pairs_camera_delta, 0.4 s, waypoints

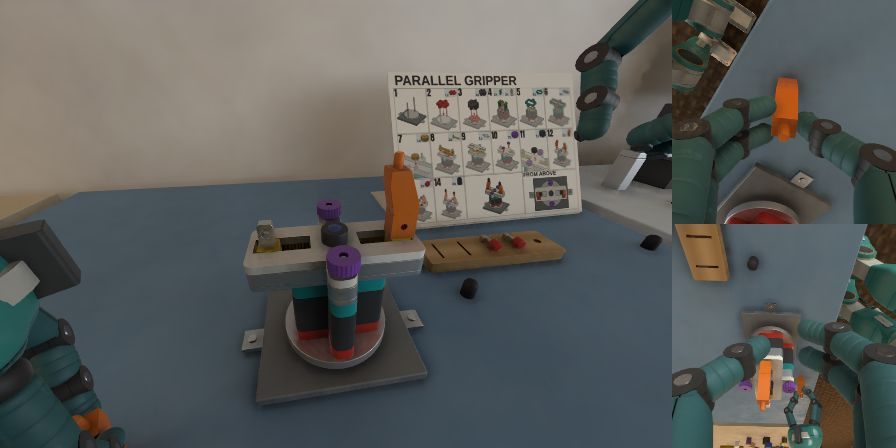R 208 -71 171, -30 84 44, 23 51 -83, 20, tips 0 -19 146, 12 18 147, -12 18 147. L -159 128 148, 0 86 51, -67 -38 64, 13, tips 0 16 145, 12 -14 146, -12 -15 146. Base. Head -9 30. Camera 248, 0 -86 -51

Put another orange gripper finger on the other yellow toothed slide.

R: position x=+0 y=+0 z=+0 grip=+1 thumb thumb_x=+0 thumb_y=+0 thumb_z=+0 index index_x=+0 index_y=+0 index_z=+1 middle middle_x=+0 middle_y=+1 middle_z=+0 | L: position x=+24 y=-136 z=-53 rotation rx=-0.8 ry=+12.2 rz=+7.0 grip=-13 thumb thumb_x=+0 thumb_y=-10 thumb_z=-4 index index_x=+0 index_y=+8 index_z=-3 middle middle_x=+0 middle_y=+6 middle_z=-2 | base forward=+0 left=+0 turn_left=+0.0 | head pan=+0.1 tilt=+0.0
